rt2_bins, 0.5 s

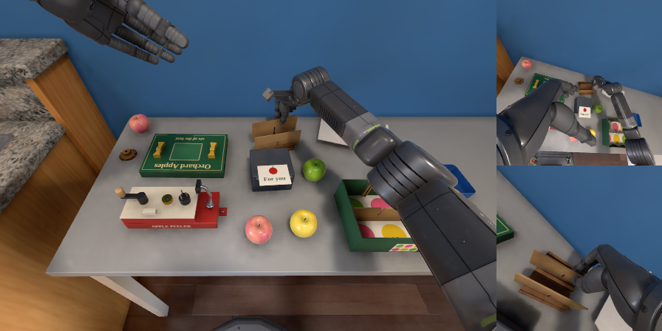R 725 -110 93, 5 1 -100, 97 24 5, 0, tips 15 37 125, 24 50 126, 6 51 125, -9 40 61, -21 39 56. L 434 97 450, 3 -81 -59, -89 -28 35, 96, tips 15 12 123, 21 -106 124, 4 -106 125, -13 -107 122, -28 -104 102. Base. Head 0 46. Camera 98 1 572, 66 0 -75, 0 -100 0

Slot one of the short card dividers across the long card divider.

0 83 94 177 127 127 179 255 128 128 128 128 128 128 128 128 128 128 128 125 128 129 126 128 128 128 128 128 128 0 128 128 128 128 128 128 128 128 128 128 128 128 128 128 128 128 128 128 128 128
